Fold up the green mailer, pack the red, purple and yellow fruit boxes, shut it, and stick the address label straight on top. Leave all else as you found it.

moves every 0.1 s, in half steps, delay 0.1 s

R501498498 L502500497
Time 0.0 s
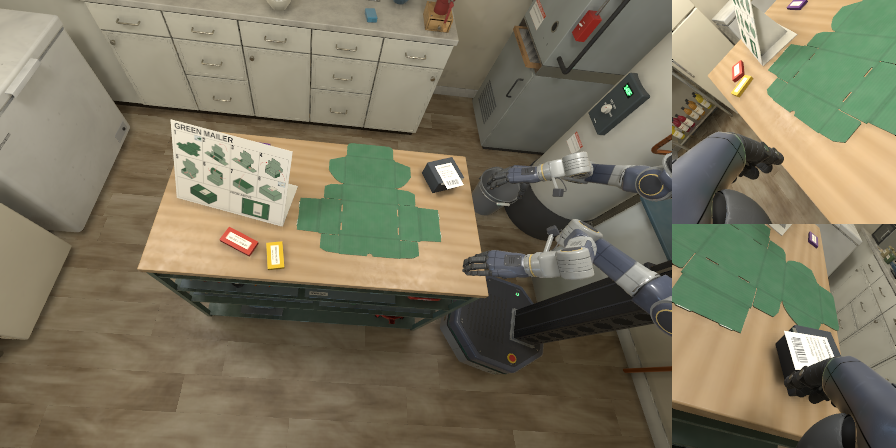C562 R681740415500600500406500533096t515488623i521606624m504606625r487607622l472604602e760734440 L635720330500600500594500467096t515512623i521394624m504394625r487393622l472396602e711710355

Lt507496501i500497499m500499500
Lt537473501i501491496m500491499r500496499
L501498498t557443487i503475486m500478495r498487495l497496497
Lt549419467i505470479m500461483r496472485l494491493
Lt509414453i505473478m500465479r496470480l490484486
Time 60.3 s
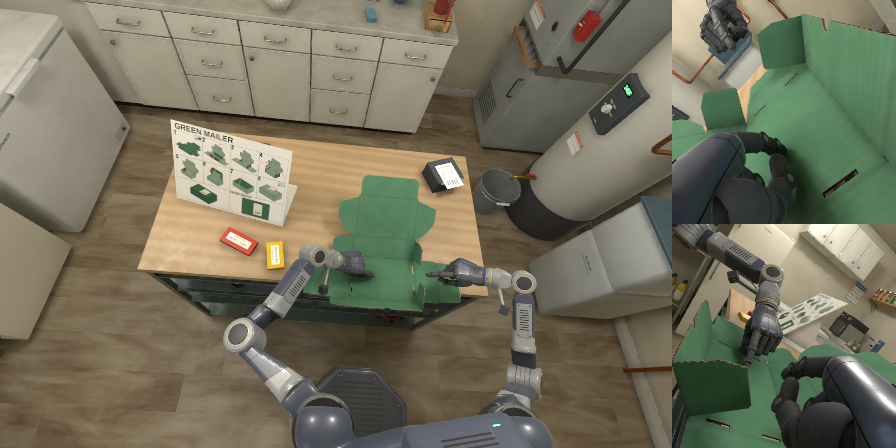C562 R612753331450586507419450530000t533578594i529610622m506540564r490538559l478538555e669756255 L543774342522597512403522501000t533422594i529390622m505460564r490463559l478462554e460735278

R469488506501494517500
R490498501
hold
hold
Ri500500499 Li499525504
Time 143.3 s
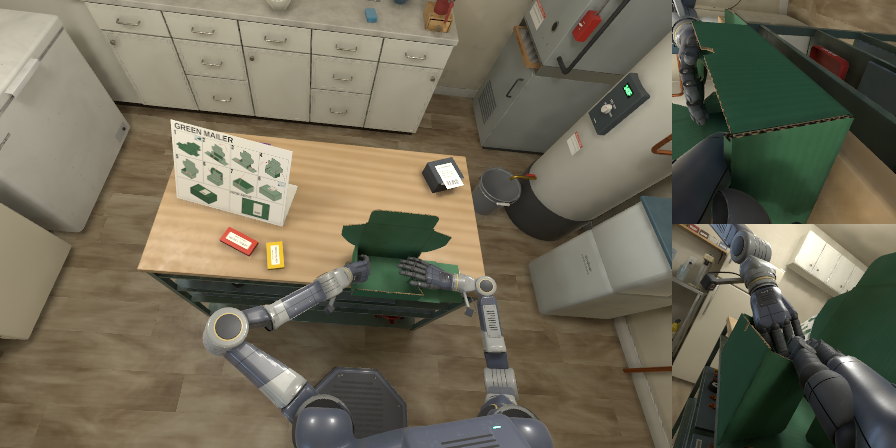C562 R593771331436577502427438530028t550605574i527643597m504654602r483645597l460623584e656768253 L540766346495571570401486506020t515470625i521434626m504436626r488436622l473433609e455696278

Rl496491509 L484514506
Rt501499502 L484512506504498508500i500509497
Rl496491509
Rl497491509 L484514506503500507500i499510497m500502500
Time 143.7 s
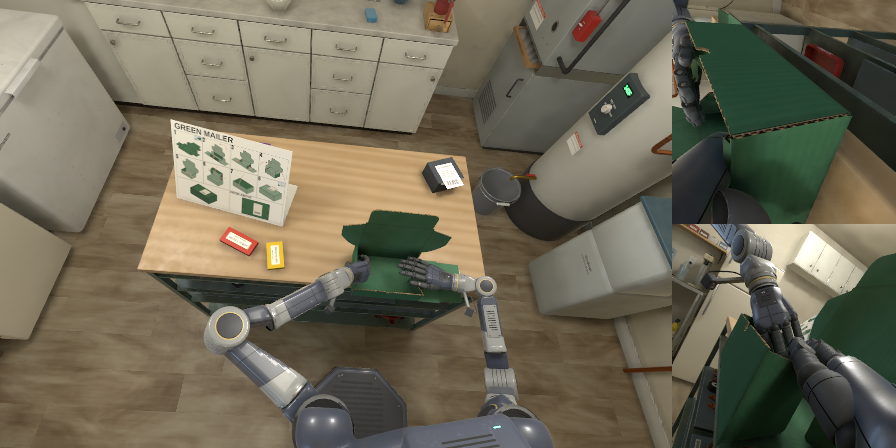C562 R593771332436577502427438530028t549605575i527643597m504654602r483645597l460623585e656768253 L540766346492570570402483506020t515470625i521434626m505436625r488436622l473433609e456696279

Rt501499501
hold
Rt502499501 L484512506i500510498
Li500511498
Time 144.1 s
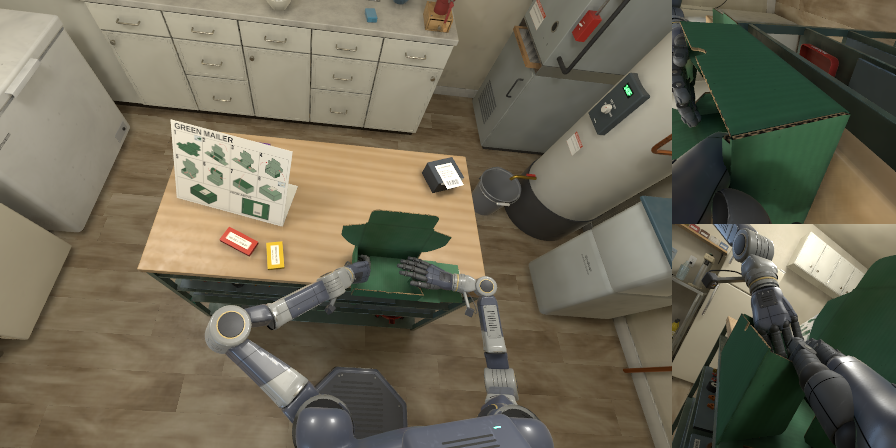C562 R593771332436577503427438529028t549605575i527643597m504654602r483645597l460622585e656768253 L540766346491570570402481507019t515470625i521434625m504436625r488436622l473433609e457695279

Rt502499500 Li500511497
Rt500499500l498492508 L484512506504498505500i500511497m499501499
Rt502499500 L484514506504498508500i500511497
Rt502499501 L484514506i500511497
L482514505503500507500
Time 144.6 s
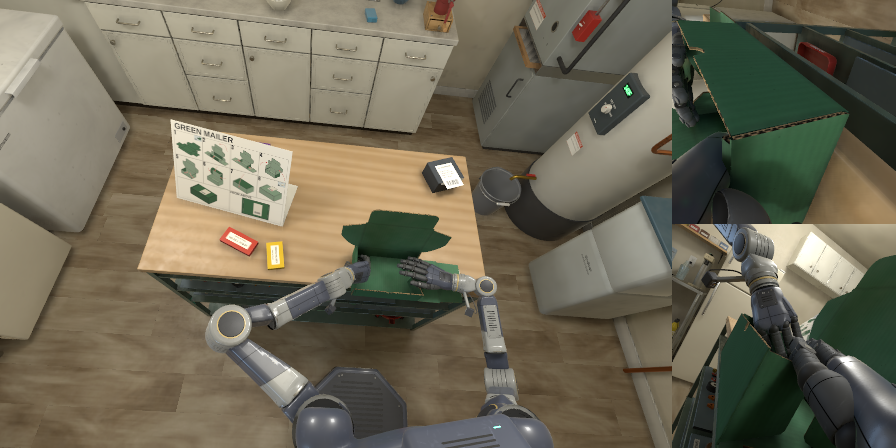C562 R593771332436577503427438529028t549605574i527643597m504654602r483645597l460623585e656768253 L540766346489570571402479506019t515470625i521435625m504437625r488436622l473433609e457695279

L482514505504500508500
L481514507504500508500
Lm501500501
hold
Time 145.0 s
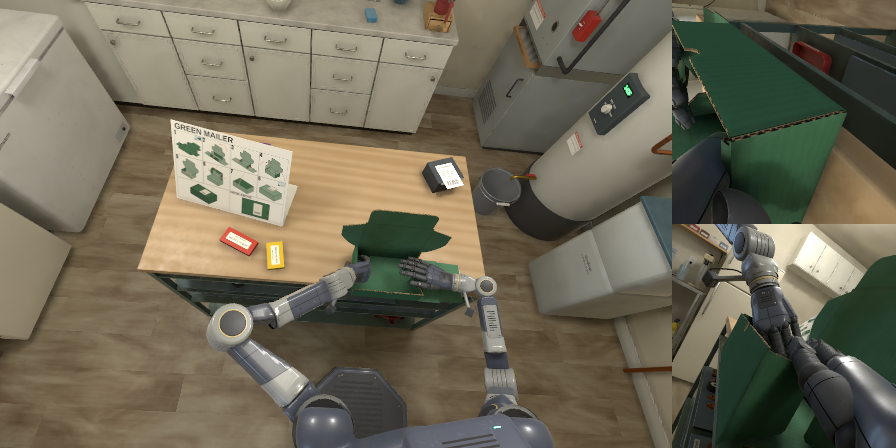C562 R593771332436577503427438529028t550606574i527643597m504654602r483645597l460623585e656768253 L540766346488569571403476507019t515470625i521436625m503437625r488436622l473433609e458694280

Li500512497
hold
hold
L482514505504498505500
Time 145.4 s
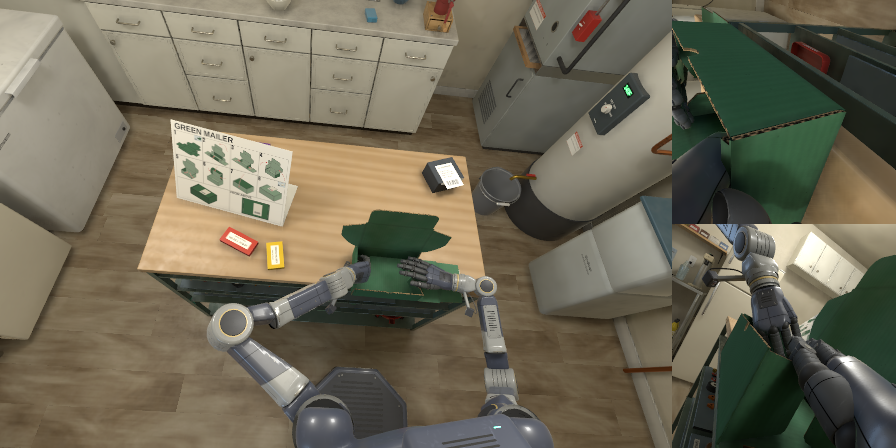C562 R593771332436577503427438529028t550606574i527643597m504654602r483645597l460623585e656768253 L540766346487570571403476507018t515470625i521436626m504437626r488436622l473433609e458694280

Rt501499500 L481514507504498508500
L481514507i499511496
L479514506503500507500e501498498
Rt503499501 L479514506503500509500
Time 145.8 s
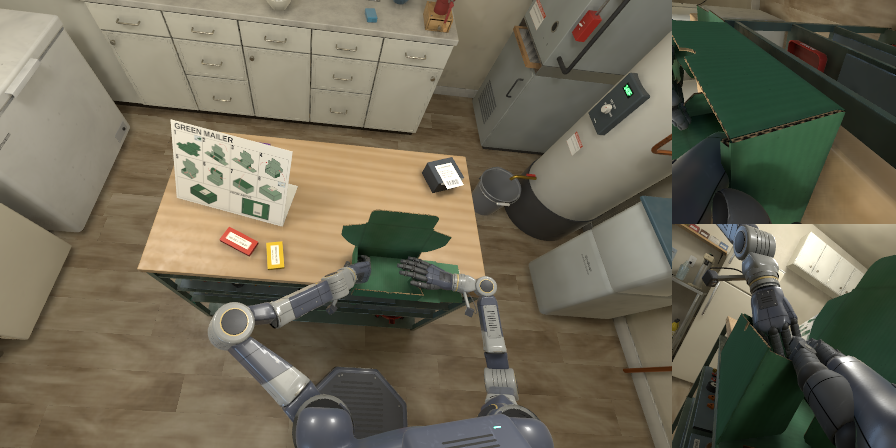C562 R593771332436577503427438529028t549606574i527643597m504654602r483645597l460623585e656768253 L539766346486569571404474506018t515470625i521436626m504437626r488436622l473433609e458694280

Rt503499501 Li500512496
Lm499500499
Rt501499501
hold
Li500513496
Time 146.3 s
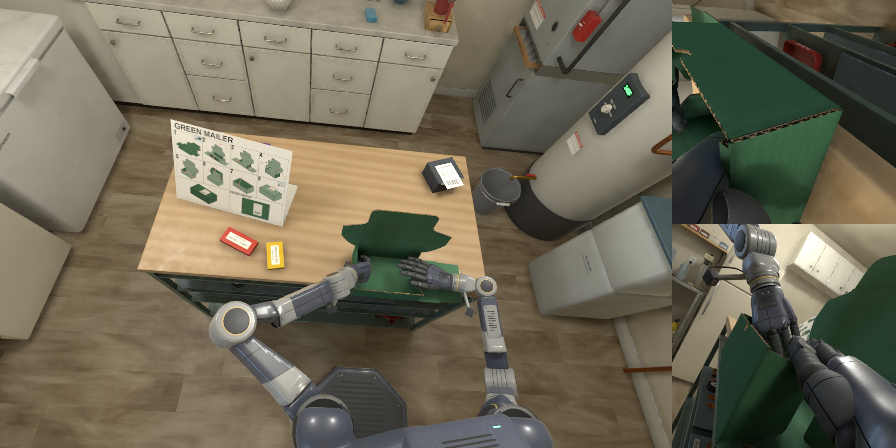C562 R593771332436577503427438529028t549606574i527643597m504654602r483645597l460623585e656769253 L539767346485568571404471507019t515470625i521435625m503436625r488436622l473433609e459693281

hold
L479516506
L481520507
Rl497491509 L481522507i500513497
L479522506i500513497
Rt502499502 L479524506
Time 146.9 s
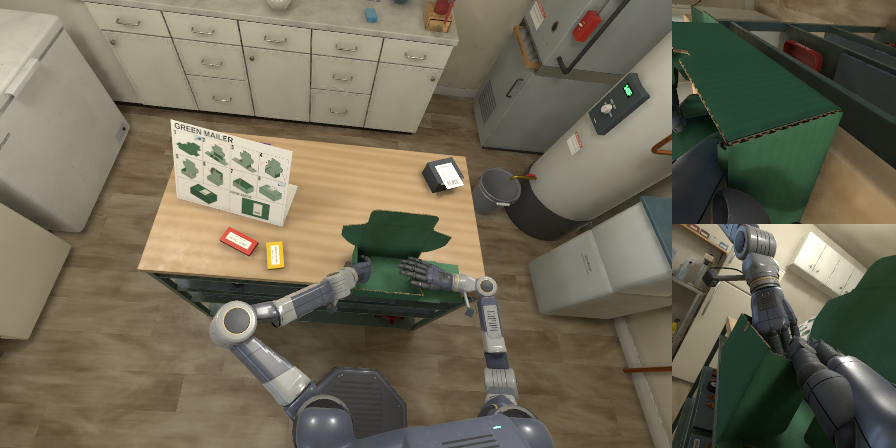C562 R593771332436577503427438529028t549606574i527643597m504654602r483645597l460623585e656769253 L540767346485568571404472507018t515470625i521437625m503436625r488436622l473433609e459693281

L479526506
L479528506i501511497
Rt502499501 L478530507i501510497
Rt501499500 Lt501500500
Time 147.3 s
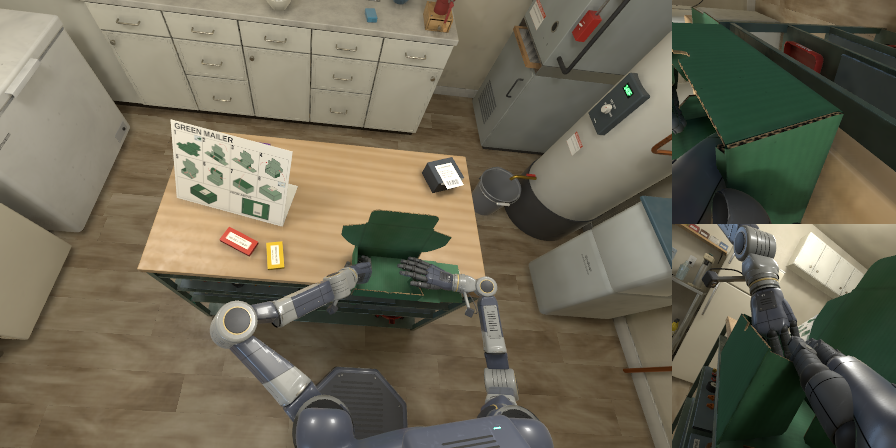C562 R593771331436577503427438529028t550606575i527643597m504654602r483645597l460623585e656769253 L540767346485569571404472507017t515470625i521439625m503436625r488436622l473433609e460694282

Rl498491509 L477530506i500508498
hold
Rt503499501 Li500507498
L477528506506498506500
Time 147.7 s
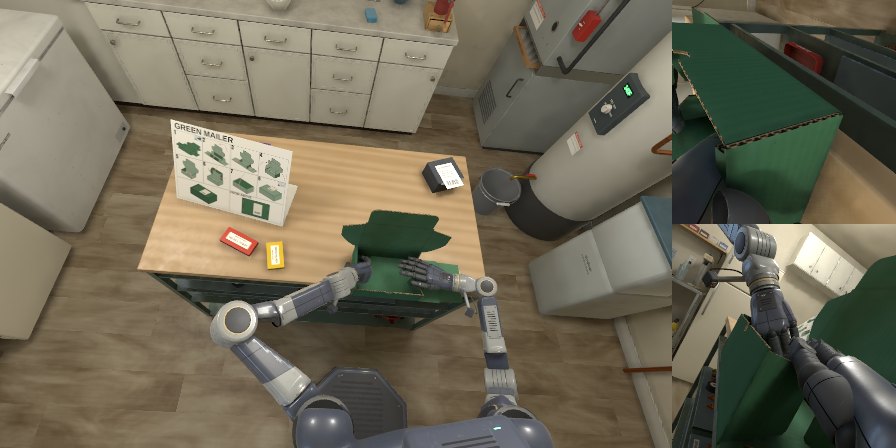C562 R593771332436577503427438529028t549606574i527643597m504654602r483645597l460623585e656769253 L540768346485569570404472507018t515471625i522438625m503436625r488436622l473433609e460693282

hold
L478526507507498504500i500507498
Rt501499500 L481520507507498497500i500506498
L484512506505498489500
L488506507504498486500i499506498
